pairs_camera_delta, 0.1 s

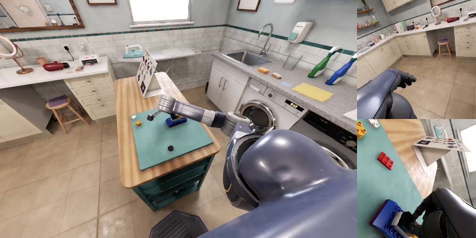R -34 -32 737, 38 48 79, -44 -66 61, 0, tips 13 36 124, 16 58 125, 6 43 74, -10 40 66, -21 39 60. L -437 332 157, -5 37 93, 92 38 -11, 96, tips 15 12 123, 21 -106 124, 4 -106 125, -13 -107 122, -28 -104 102. Base. Head -33 45. Camera 591, 0 -70 -71

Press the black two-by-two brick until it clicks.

R: position x=+1 y=+9 z=+8 rotation rx=-0.7 ry=-0.1 rz=-0.1 grip=+1 thumb thumb_x=+2 thumb_y=+0 thumb_z=+0 index index_x=+0 index_y=-1 index_z=+0 middle middle_x=+0 middle_y=+0 middle_z=+0 ring ring_x=+0 ring_y=+0 ring_z=+0 little little_x=+0 little_y=+0 little_z=+0 | L: position x=+0 y=-1 z=+1 rotation rx=-0.1 ry=+0.0 rz=+0.0 | base forward=+0 left=+0 turn_left=+0.0
